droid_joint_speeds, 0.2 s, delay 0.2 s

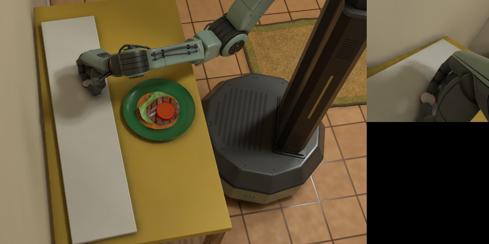R joints -44 28 85 -39 -96 87, 629 349 13, 24 18 -95, 67 -74 3, 10, tips 22 33 128, 24 73 131, 8 52 84, -13 49 75. Torso joints 596. Camera 293 1211 1423, 2 -49 -87, -98 -17 8

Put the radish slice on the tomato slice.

[0.00, 0.02, 0.05, 0.00, -0.05, -0.04, 0.93, 0.001, 0.009, -0.002, 0.000, 0.000, 0.000, 0.000, 0.000, 0.000, 0.000, 0.000, 0.000, 0.000]
